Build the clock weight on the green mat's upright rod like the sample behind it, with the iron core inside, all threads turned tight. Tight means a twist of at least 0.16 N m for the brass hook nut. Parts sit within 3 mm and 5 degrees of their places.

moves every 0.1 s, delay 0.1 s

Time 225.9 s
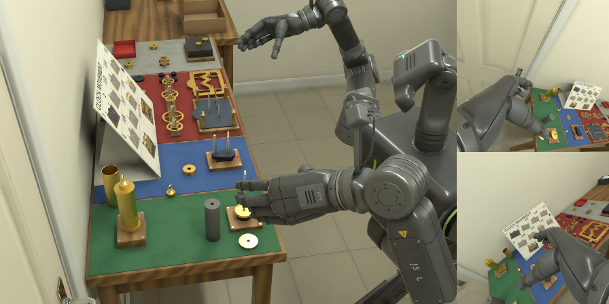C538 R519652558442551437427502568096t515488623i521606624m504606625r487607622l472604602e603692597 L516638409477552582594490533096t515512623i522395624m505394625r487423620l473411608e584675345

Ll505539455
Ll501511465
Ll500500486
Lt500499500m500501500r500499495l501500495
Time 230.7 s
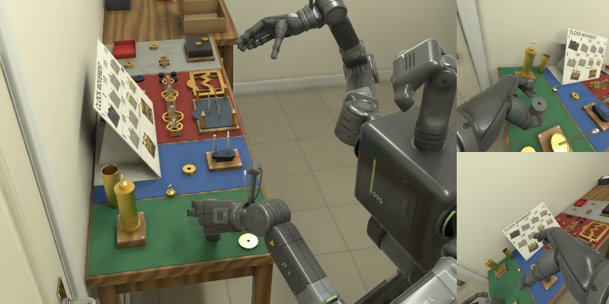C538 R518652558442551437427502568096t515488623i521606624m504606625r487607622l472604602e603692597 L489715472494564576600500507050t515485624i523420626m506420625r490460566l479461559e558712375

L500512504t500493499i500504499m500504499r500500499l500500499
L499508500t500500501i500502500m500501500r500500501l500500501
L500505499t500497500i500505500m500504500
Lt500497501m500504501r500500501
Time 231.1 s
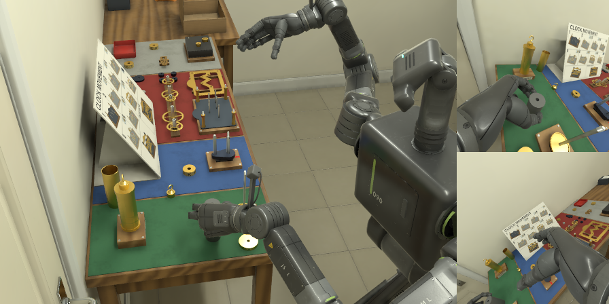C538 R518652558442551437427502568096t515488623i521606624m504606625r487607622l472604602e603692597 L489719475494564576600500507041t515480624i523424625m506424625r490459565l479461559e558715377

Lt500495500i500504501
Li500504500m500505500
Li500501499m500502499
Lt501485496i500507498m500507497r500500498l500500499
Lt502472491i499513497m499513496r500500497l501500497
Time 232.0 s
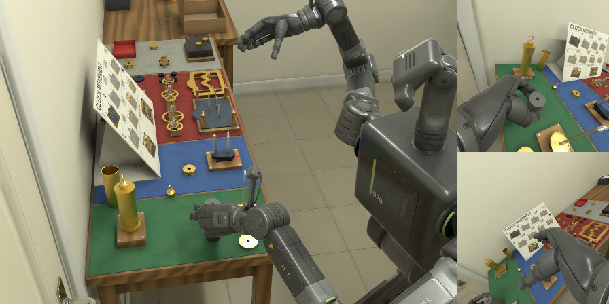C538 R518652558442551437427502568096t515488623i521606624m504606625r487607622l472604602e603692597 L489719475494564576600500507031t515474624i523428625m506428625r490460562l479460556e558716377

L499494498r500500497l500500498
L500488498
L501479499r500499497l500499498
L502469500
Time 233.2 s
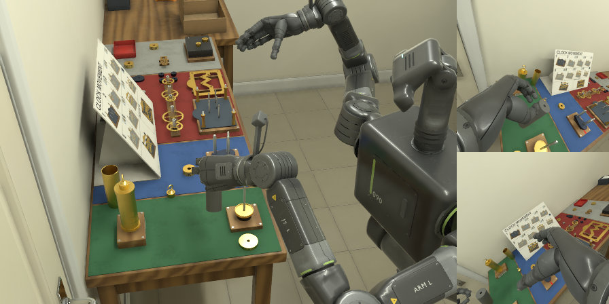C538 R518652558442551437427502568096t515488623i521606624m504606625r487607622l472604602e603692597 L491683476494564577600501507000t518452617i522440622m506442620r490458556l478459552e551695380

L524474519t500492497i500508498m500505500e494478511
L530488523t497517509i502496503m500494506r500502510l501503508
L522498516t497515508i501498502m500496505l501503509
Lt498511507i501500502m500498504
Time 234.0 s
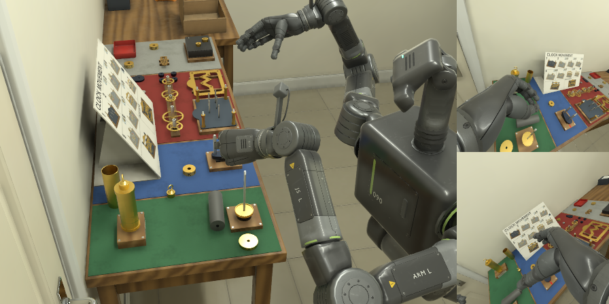C538 R518652558442551437427502568096t515488623i521606624m504606625r487607622l472604602e603692597 L502674484494564576600500508001t515459624i524442625m506444625r490460566l479461560e549686384

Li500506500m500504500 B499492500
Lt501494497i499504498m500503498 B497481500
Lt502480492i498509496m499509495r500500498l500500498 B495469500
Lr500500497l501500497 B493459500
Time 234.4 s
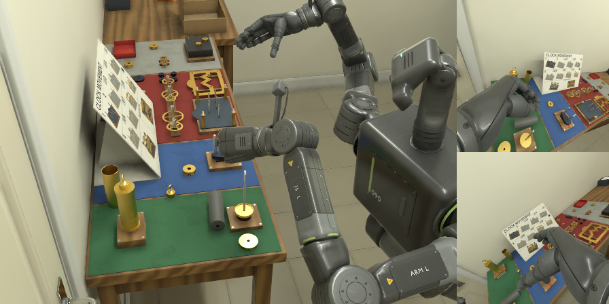C538 R518652561442552437427501568096t515488623i521606624m504606625r487607622l472604602e602692600 L501674487494564577600500508000t515456624i524448625m506448625r490460566l479461560e548686387

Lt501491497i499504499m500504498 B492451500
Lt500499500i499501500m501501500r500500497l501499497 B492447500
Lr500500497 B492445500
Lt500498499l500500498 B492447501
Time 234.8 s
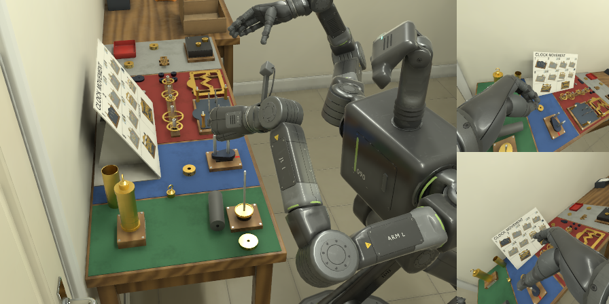C538 R512653583442551437427502568096t515488623i521606624m504606625r487607622l472604602e597692619 L496674509494564576600500507000t515455624i524447626m506448625r490460562l479460556e543686406

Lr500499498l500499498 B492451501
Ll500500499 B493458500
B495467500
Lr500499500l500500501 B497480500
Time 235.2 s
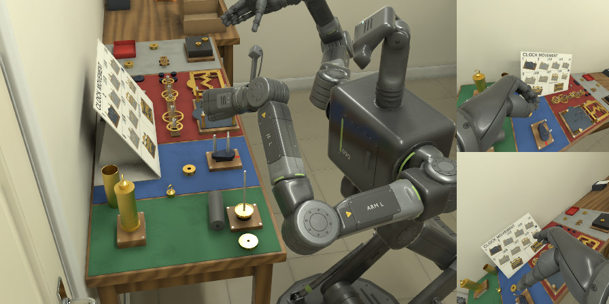C538 R508653602442551437427502568096t515488623i521606624m504606625r487607622l472604602e592692639 L491674528494564576600500508000t515456624i524447626m506448625r490459560l479460554e539686425

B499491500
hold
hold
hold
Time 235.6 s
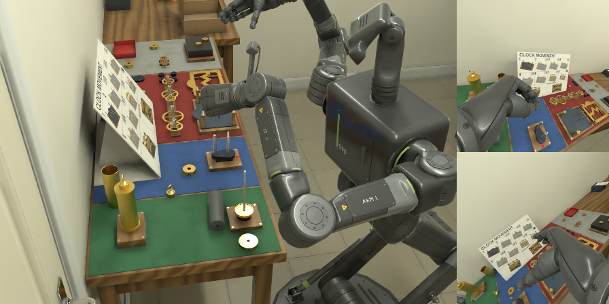C538 R507652604442552437427501568096t515488623i521606624m504606625r487607622l472604602e591691644 L490674530494564577600500508000t515456624i524447626m506448625r490458560l478460555e538686430

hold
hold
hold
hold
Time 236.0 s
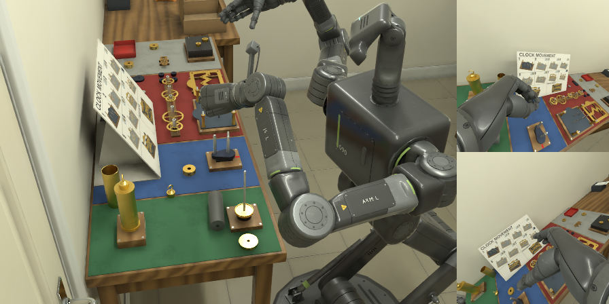C538 R507653605442551437427502568096t515488623i521606624m504606625r487607622l472604602e591692644 L490674531494564576600500508000t515456624i524447626m506448625r490458560l478460555e537686431

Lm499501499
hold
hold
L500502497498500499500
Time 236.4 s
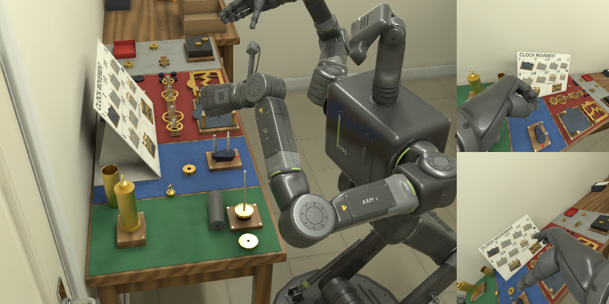C538 R507652605442551437427502568096t515488623i521606624m504606625r487607622l472604602e591692644 L490674531494564576600500508000t515456624i524447626m505448625r490458560l478460555e537686431

L500505494494501499500
L500510489490501498500t500500499i500500499m500499500r500501502l501501501
L500514486486501498500t500503500i500499500m500498500r500502503l500500502
L500517484483501497500t500510500i500493500m501492500r500502504l500500502
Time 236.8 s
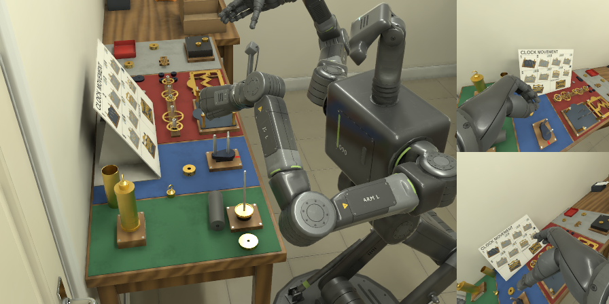C538 R507652605442551437427502568096t515488623i521606624m504606625r487607622l472604602e591692644 L490677528496571570600499507000t515456624i524447625m505447625r490459561l479460555e537684430

L500518483481502496500t500506501i500497501m501497501l500500502
L499519483480502496500t500509500i500493500m501493500r500500502l500500502
L499519483480502496500t500504500i500498500m500497500
L500520484479502496500t500508500i500493500m500492500r500499501l500500501
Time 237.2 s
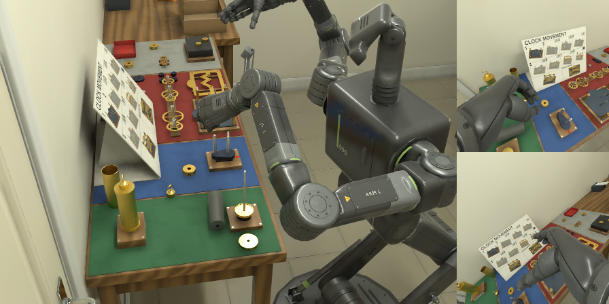C538 R507652605442551437427502568096t515488623i521606624m504606625r487607622l472604602e591692644 L490685522501586551600497505009t515465624i524441626m506441625r490461565l478460558e538679430

L500520483479502496500t500502500i500498500m500498500r500499501
L500519483479502497500t500506500i500493500m500494500
L500520483479502497500t500502500i500498500m500498500l501501501
L500520484479502496500t500507500i500493500m500493500
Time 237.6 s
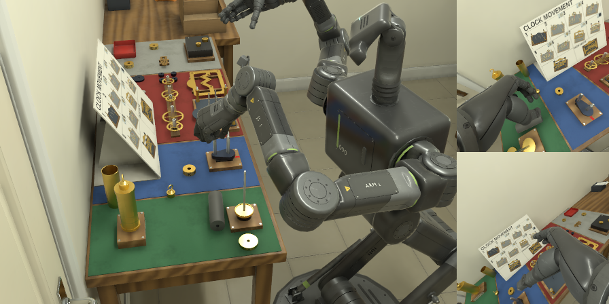C538 R507652605442551437427502568096t515488623i521606624m504606625r487607622l472604602e591692644 L490693514506597525600493504021t515471624i524435626m506435625r490460566l478460559e538674432

L500521484479502496500t500502500i500498500m500498500
L500521484479501496500t500507500i500493500m500494500e498487513
L500521484479502497500t500502500i500498500m500498500e500483511
L500521484480502496500t500507500i500493500m500493500e501478513
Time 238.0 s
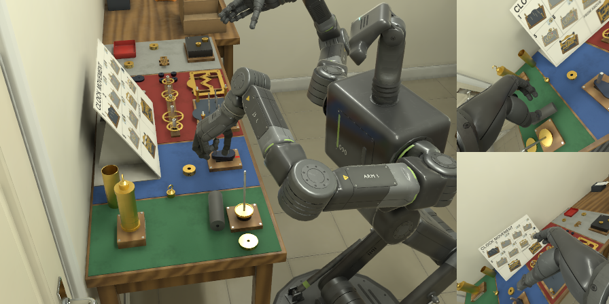C538 R507652605442551437427502568096t515488623i521606624m504606625r487607622l472604602e591692644 L491702508511599497599489504032t515476624i524429626m506430625r490460566l479461560e537670436

L500521483480502496500t500502500i500498500m500498500e500479514
L500521483480501496500t500507500i500494500m500494500e500484516
L500523483481501497500t500502500i500499500m500499500
L500525486483502497500t500506500i500495500m500494500
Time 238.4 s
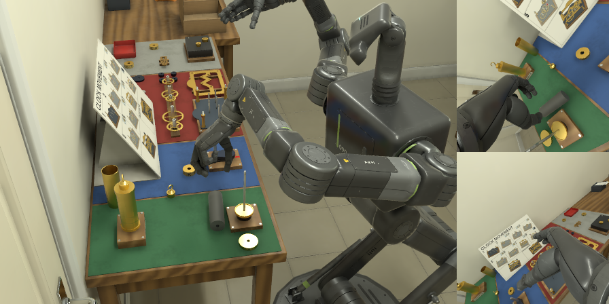C538 R507652605442551437427502568096t515488623i521606624m504606625r487607622l472604602e591692644 L491710500515594470599486505042t515482624i524424626m506424625r490460566l479461560e537662441

L500527488486502498500i500496500m500496500
L500530491491501498500
L500531495496500499500
L499527497499500500500
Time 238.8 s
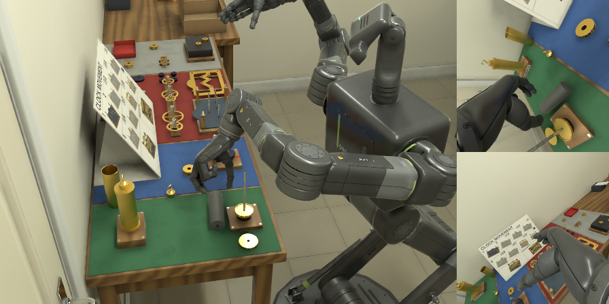C538 R507652605442551437427502568096t515488623i521606624m504606625r487607622l472604602e591692644 L491720496517587455599484506051t514486624i524420626m506420625r490460566l479461560e536665445

L500521499
L500512499e497514500
L501506500e497514501
L500501499e498509501
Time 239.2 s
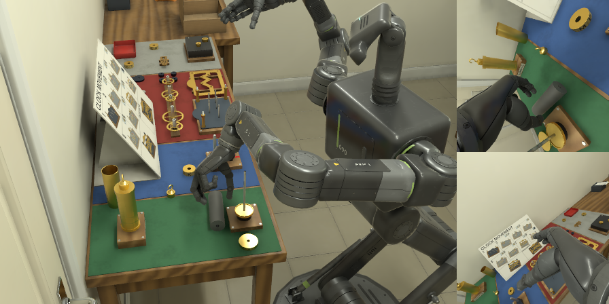C538 R507652605442551437427502568096t515488623i521606624m504606625r487607622l472604602e591692644 L491728496517587454599484506051t514486624i524420626m506420625r490460566l479461560e535670445

Le499504501
hold
hold
hold
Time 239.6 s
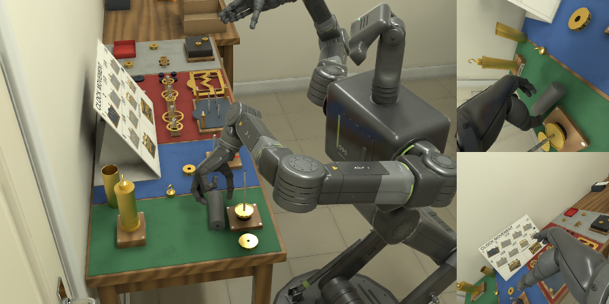C538 R507652605442551437427502568096t515488623i521606624m504606625r487607622l472604602e591692644 L491728496517587454599484506051t514486624i524420626m506420625r490460566l479461560e534673445

L500506499
L500513499
L500518499
L499519499t501500500i500501500m500501500e497515504
L499518499e498517501
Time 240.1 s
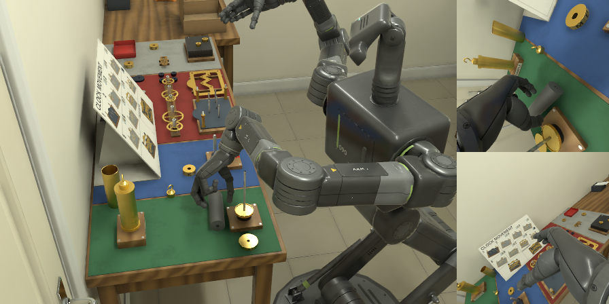C538 R507652605442551437427502568096t515488623i521606624m504606625r487607622l472604602e591692644 L491732496517587454599484506051t514486624i524420626m506420625r490460566l479461560e534675445

L500517500e498520502
L500510499e499514500
hold
hold
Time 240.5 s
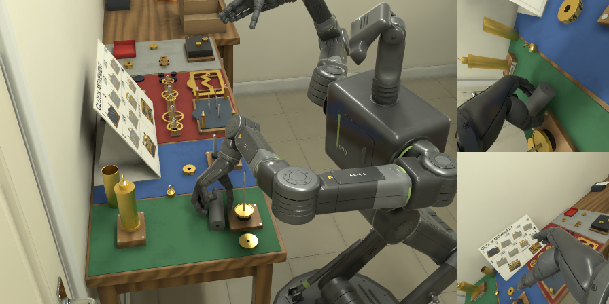C538 R507652605442551437427502568096t515488623i521606624m504606625r487607622l472604602e591692644 L491738496517587454599484506050t515486624i524421626m506421625r490460566l479461560e533681445

Lt500497500i500503500m500503500
Lt500495500i500505500m500505500
Li500506500m500505500
Lt500496500i500506500m500505500
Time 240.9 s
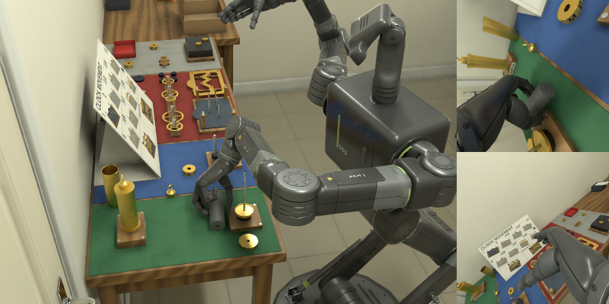C538 R507652605442551437427502568096t515488623i521606624m504606625r487607622l472604602e591692644 L491738496517587454599484506043t515483624i524425626m506424625r490460566l479461560e533682445

Lt500496500i500506500m500505500
Li500506500m500505500
Lt500500501i500501500m500500499
Lt501488498i499507498m500505498r500500499l500500499
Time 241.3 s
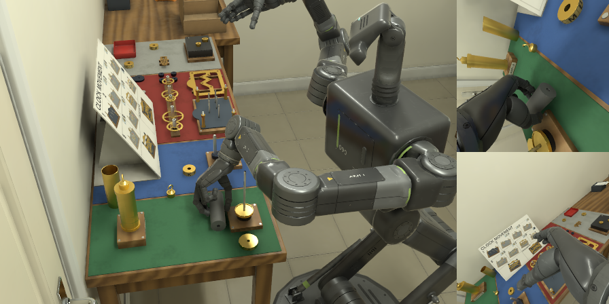C538 R507652605442551437427502568096t515488623i521606624m504606625r487607622l472604602e591692644 L491738496517587454599484506036t515481624i524430626m506429625r490460566l479461560e533682445

Lt502475493i498513496m499511496r500500497l500500497
Lt503465488i498518494m499516494
Lr500500497l501500497
Lt504466488i498520494m500517494r500500497l501499498
Ll501499498
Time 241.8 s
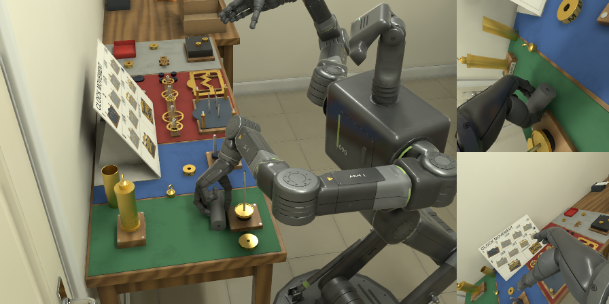C538 R507652605442551437427502568096t515488623i521606624m504606625r487607622l472604602e591692644 L491738496517587454599484506032t515478624i524431625m506430624r490460563l479461557e533682445

Lr500500497l500500498
hold
Li497519494r500499497l500500498
hold
hold
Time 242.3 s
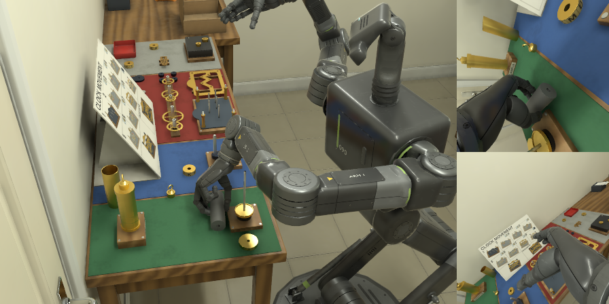C538 R507652605442551437427502568096t515488623i521606624m504606625r487607622l472604602e591692644 L491738496517587454599484506032t515478624i525432625m507431625r490459558l479460553e533682445

Lr499499498l500499499
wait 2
Lr500499499l500499499
L500499499
L500495499
L500490499
L500484499
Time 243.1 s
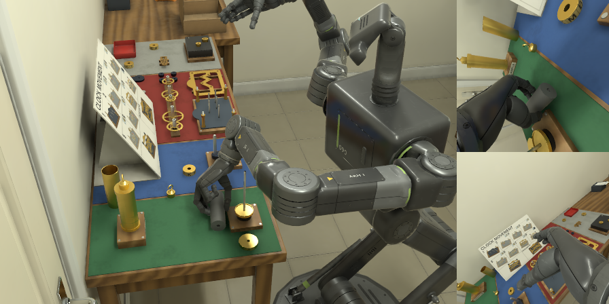C538 R507653605442551437427502568096t515488623i521606624m504606625r487607622l472604602e591692644 L491738496517587454599484506032t516478624i525431626m507431625r490458556l478458551e533682445

L500479499502500500500
L500471500504501500500
L499465499506501500500
L499459498508501500500e506473491
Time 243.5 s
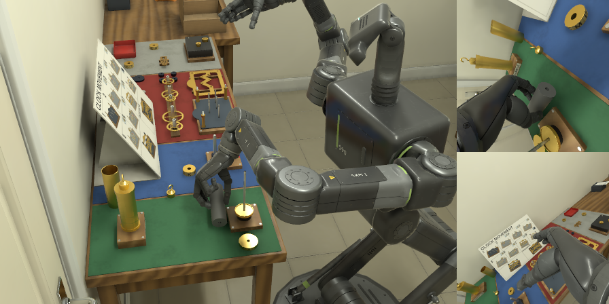C538 R506652605442551437427502568096t515488623i521606624m504606625r487607622l472604602e591692644 L491730496517589457599484505031t517477624i525431626m507432625r490458556l478458551e534679443

L500457498509500500500e508468490
L500453498509500500500e511459491
L501454499510501499500e511467490
L500455497511501499500e512477487
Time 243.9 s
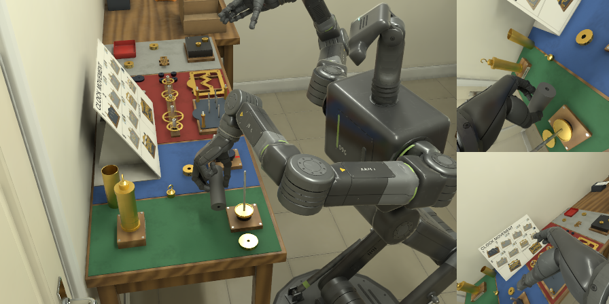C538 R506652605442551437427502568096t515488623i521606624m504606625r487607622l472604602e591692644 L490715496517593467599483502031t517477624i525431626m507432625r490458556l478458551e537668439

L500458497514502500500e510490482
L500464496517502500500e508498479
L500472496519502499500e509504477
L500478496520502499500e509508476
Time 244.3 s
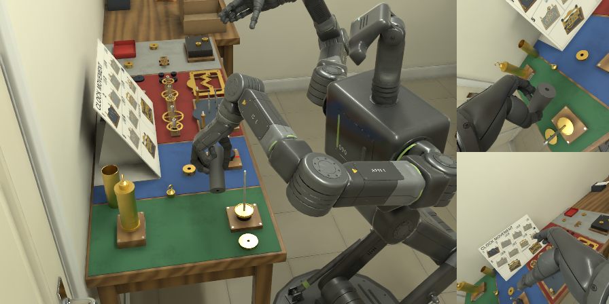C538 R507652605442551437427502568096t515488623i521606624m504606625r487607622l472604602e591692644 L491701496517597485598482496031t516477624i525431626m507432625r490458556l478458551e541662432

L500479496520502499500e509510477
L500480496521502499500e508515478
L500480496521502499500e508517479
L500482496521502499500e506522482
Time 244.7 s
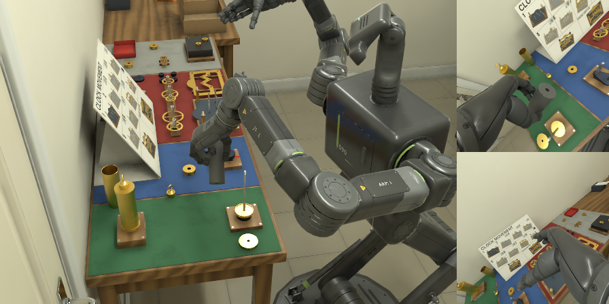C538 R506652605442551437427502568096t515488623i521606624m504606625r487607622l472604602e591692644 L490694496518598511598483489031t515477624i525431626m507432625r490458556l478458551e544667423

L501482496520502499500
L500481495520502500500
L500481496521502500500
L500483496521502499500
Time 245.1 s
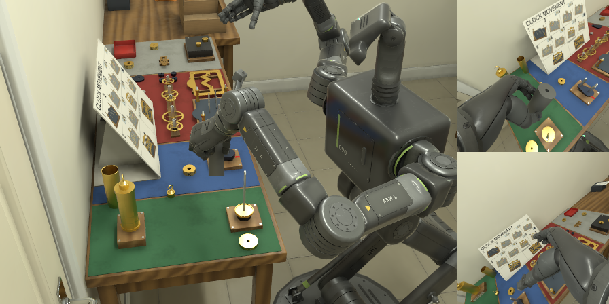C538 R506652605442551437427502568096t515488623i521606624m504606625r487607622l472604602e591692644 L490688495520591536597486482031t514477624i525431626m506432625r490458556l478458551e546675416

L501483496521502499500
L504484495520502499500t506466487i496520493m499515494r500499500
L508486494520502500500
L516491492520502499500
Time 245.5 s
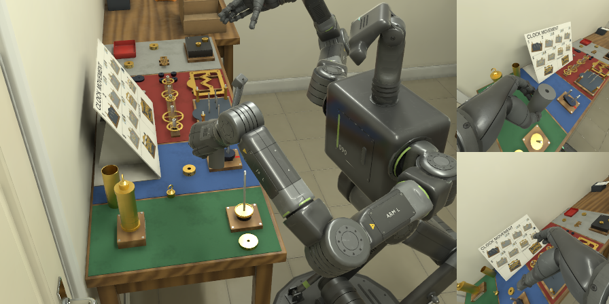C538 R506652605442551437427502568096t515488623i521606624m504606625r487607622l472604602e591692644 L491683495522578558597490476031t513477624i524431626m506432625r490457556l478458551e549684411

L523496490520502499500
L528499489518502499500
L529501489517501500500
L527502491515501499500
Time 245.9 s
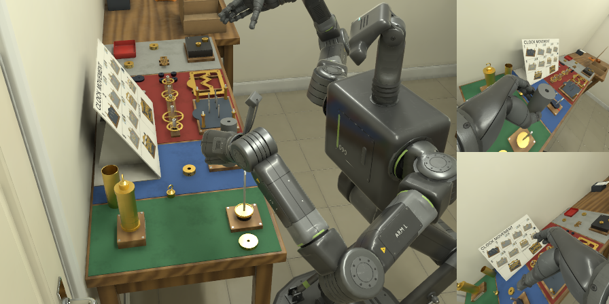C538 R507652605442551437427502568096t515488623i521606624m504606625r487607622l472604602e591692644 L500681492525561575596496472031t514477624i523431626m506432625r490457556l478458551e556696404

L523502492513501499500
L516500494509502499500
L510499495506501500500t508466488
L505498497503501500500
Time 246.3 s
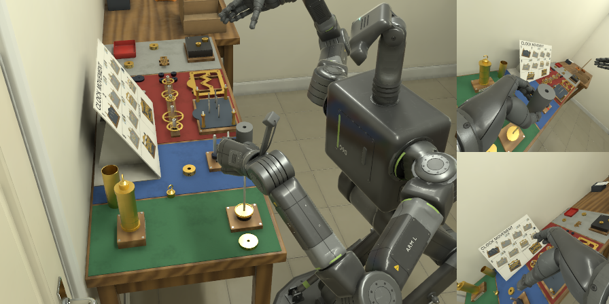C538 R507652605442551437427502568096t515488623i521606624m504606625r487607622l472604602e591692644 L508682490526549583596499471031t513477624i523431626m506432625r490457556l478458551e565706399

L503498498
hold
hold
L500498498501500500500
hold
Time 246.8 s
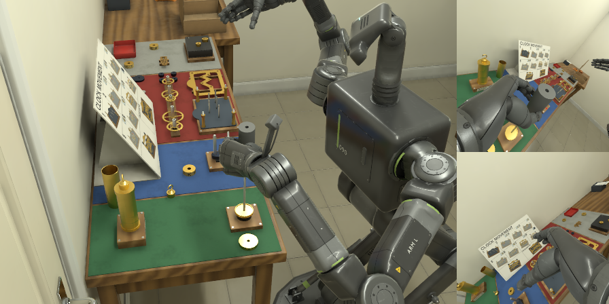C538 R507652605442551437427502568096t515488623i521606624m504606625r487607622l472604602e591692644 L509682490526547584595500470031t514478624i523431626m506432625r490457556l478458551e566707399

hold
hold
L500495498499500500500
L500493498497500500500
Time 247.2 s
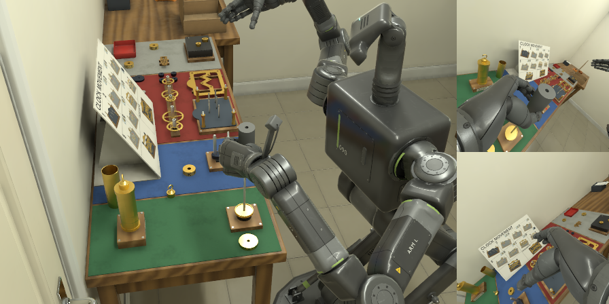C538 R507652605442551437427502568096t515488623i521606624m504606625r487607622l472604602e591692644 L508682490526547584595500470031t514478624i523431626m506432625r490457556l478458551e566707399

L500493497494500501500
L499496497492500501500
L499500497494500501500t508465487m500514495
L499504498497500501500
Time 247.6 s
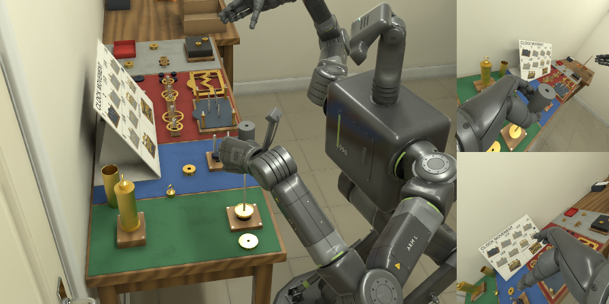C538 R507652605442551437427502568096t515488623i521606624m504606625r487607622l472604602e591692644 L508681489526554580595498470031t514478624i523431626m506432625r490457556l478458551e565704398

L500507498
L500506498
L500503498
hold
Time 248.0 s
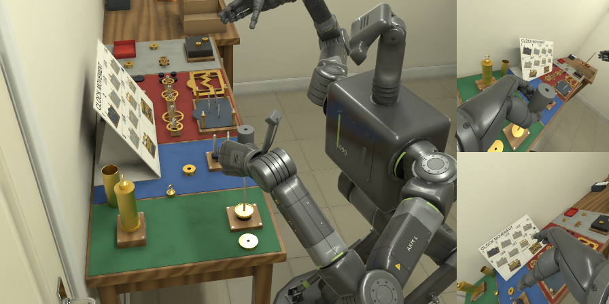C538 R507652605442551437427502568096t515488623i521606624m504606625r487607622l472604602e591692644 L508684489525556579595499470031t515478624i523431626m506432625r490457556l478458551e565704398

L500499499
hold
hold
hold
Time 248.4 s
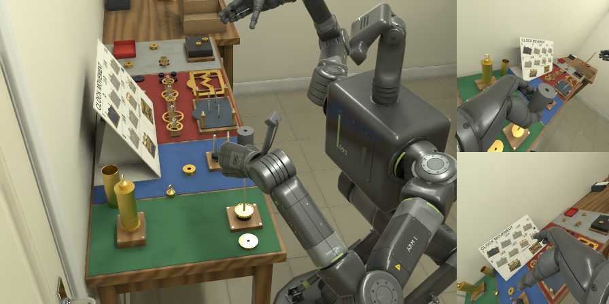C538 R507652605442551437427502568096t515488623i521606624m504606625r487607622l472604602e591692644 L508685489525555579595499470031t515478624i523431626m506432625r490457556l478458551e565705398

L501497498
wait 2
Lt505465487
hold
L500498498
L500499498501500501500
L500500498501500502500
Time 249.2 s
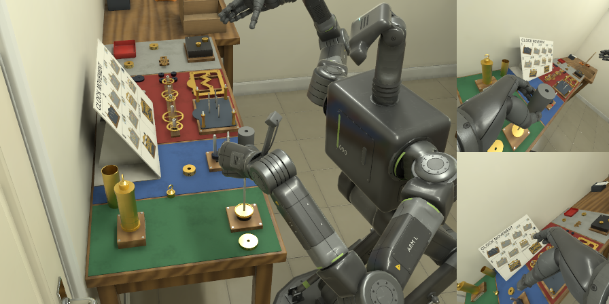C538 R507652605442551437427502568096t515488623i521606624m504606625r487607622l472604602e591692644 L508685489525555579595499470031t514477624i523431626m506432625r490457556l478458551e565705398

L500500498
L500500498e502498498
L500500498
L501501499
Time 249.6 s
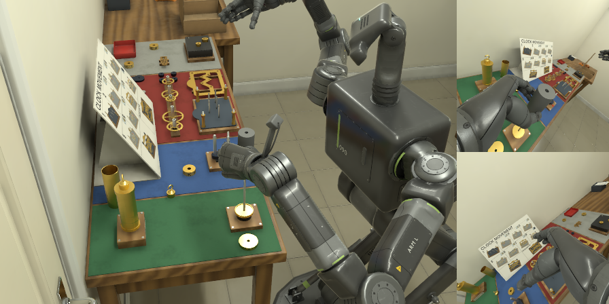C538 R507652605442551437427502568096t515488623i521606624m504606625r487607622l472604602e591692644 L508686489524555580595501470031t514477624i523431626m506432625r490457556l478458551e566706398

L501502499
L500503499
L500501498
L500499498
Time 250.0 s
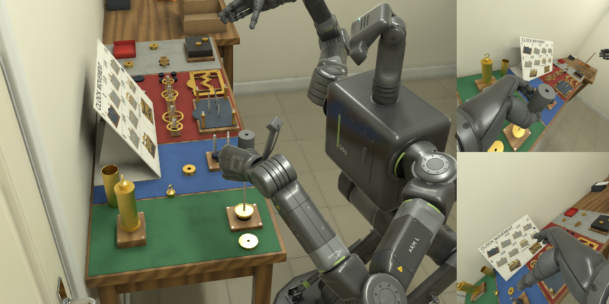C538 R507652605442551437427502568096t515488623i521606624m504606625r487607622l472604602e591692644 L508688489524555580595501470031t514477624i523431626m505432625r490457556l478458551e567706398

L500498498t508465487
hold
hold
hold
